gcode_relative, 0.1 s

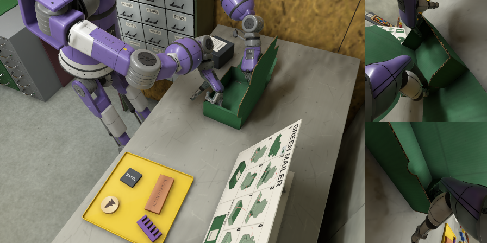R 448 7 49, -15 -56 -82, 99 -1 -17, 74, tips 15 -12 123, 14 109 122, 6 44 75, -10 40 67. L 548 227 40, 31 8 -95, -11 99 5, 0, tips 6 -39 123, 17 -48 123, 7 -45 63, -10 -43 56. Base. Camera 799 -704 914, -35 53 -77, 87 50 -5

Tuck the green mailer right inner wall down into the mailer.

T1 G91 G1 X0.2 Y0.3 Z-1.7 A0.0 B0.0 C0.0 S71.2
T1 M100 (index) 0.5 -1.1 0.5
T2 G91 G1 X0.0 Y0.0 Z0.0 A0.0 B0.0 C0.0 S0.2
